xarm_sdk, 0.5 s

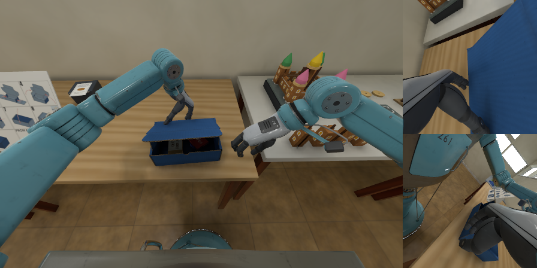R 379 -138 945, 7 4 -100, -8 100 4, 24, tips 15 27 124, 21 66 125, 4 66 125. L 552 92 902, -24 39 -89, -64 63 45, 96, tips 14 12 123, 21 -103 125, 4 -104 126. Base. Head 0 52. Camera 165 0 1301, 62 0 -78, 0 -100 0
right.set_servo_cartesian([378.9, -137.9, 944.6, 177.9, 4.1, -175.7])
right.set_gripper_position(210)
right.move_thumb(15.2, 27.3, 124.3)
right.move_index(21.3, 65.8, 125.4)
right.move_middle(3.7, 66.3, 125.1)
left.set_servo_cartesian([552.3, 92.3, 901.6, 153.3, 5.7, -137.6])
left.set_gripper_position(850)
left.move_thumb(13.5, 11.9, 123.0)
left.move_index(21.3, -103.1, 125.1)
left.move_middle(3.7, -103.6, 125.8)
base.move(0.0, 0.0, 0.0)
head.move(0.1, 51.6)

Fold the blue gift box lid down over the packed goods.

right.set_servo_cartesian([376.8, -122.5, 944.6, 178.0, 4.1, -175.7])
right.set_gripper_position(209)
right.move_thumb(15.4, 27.4, 124.3)
right.move_middle(3.7, 66.4, 125.1)
left.set_servo_cartesian([548.8, 91.6, 889.2, 165.2, 5.5, -134.8])
left.set_gripper_position(702)
left.move_thumb(15.3, 0.9, 125.6)
left.move_index(21.3, -97.8, 126.2)
left.move_middle(3.7, -100.6, 125.8)
base.move(-0.1, 0.0, 0.0)
